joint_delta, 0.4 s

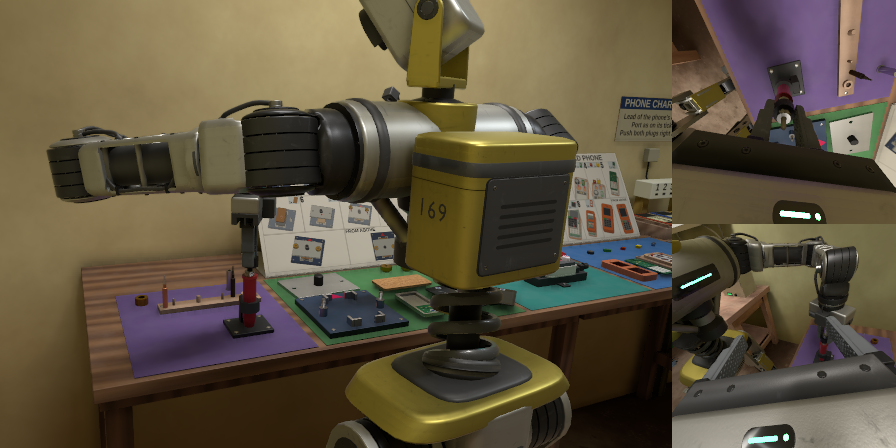R joints 37 35 -16 116 -55 87 -49, 320 -77 326, -35 91 -23, 92 38 8, 110. L joints 78 39 -81 117 -97 95 135, 374 118 142, 0 0 -100, 85 -53 0, 27. Torso joints 422. Base. Camera -528 505 452, 82 -52 -24, -52 -85 5

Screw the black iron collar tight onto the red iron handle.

R500500500499500500500500 L484501489497480486497473 B500500500
